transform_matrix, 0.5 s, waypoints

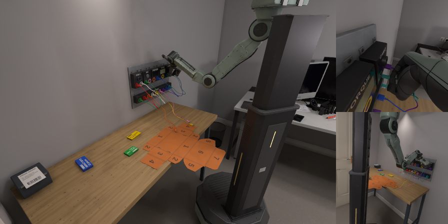R 685 314 297, 38 23 -89, 51 -86 0, 0, tips 23 49 128, 25 62 132, 8 54 75, -14 52 67. Base. Camera -739 787 689, 85 -26 -45, -30 -96 0
matrix: 0.768 0.512 0.384 0.685 0.457 -0.859 0.231 0.314 0.448 -0.002 -0.894 0.297; gripper: 0.000; thumb: 0.023 0.049 0.128; index: 0.025 0.062 0.132; middle: 0.008 0.054 0.075; ring: -0.014 0.052 0.067
base: 0.000 0.000 0.000

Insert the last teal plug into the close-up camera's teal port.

matrix: 0.764 0.517 0.386 0.699 0.460 -0.856 0.236 0.326 0.453 -0.002 -0.892 0.299; thumb: 0.028 0.077 0.107; index: 0.032 0.034 0.107; middle: 0.008 0.054 0.076
